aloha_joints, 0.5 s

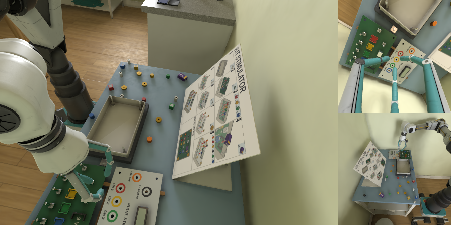R joints 43 98 -33 120 91 -82 23, 469 -530 109, 16 -2 -99, 99 6 16, 36, tips 0 -24 200, 21 12 200, -21 12 200. Torso joints 261. Base. Camera 627 -631 557, -4 62 -78, 98 16 8
[0.744, 1.703, -0.575, 2.101, 1.593, -1.429, 0.406, 0.20, 0.000, -0.024, 0.200, 0.021, 0.012, 0.200, -0.021, 0.012, 0.200, 0.261, 0.000, 0.000, 0.000]

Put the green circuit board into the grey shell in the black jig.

[0.715, 1.689, -0.577, 2.004, 1.664, -1.552, 0.334, 0.20, 0.000, -0.025, 0.200, 0.021, 0.012, 0.200, -0.021, 0.012, 0.200, 0.261, 0.000, 0.000, 0.000]
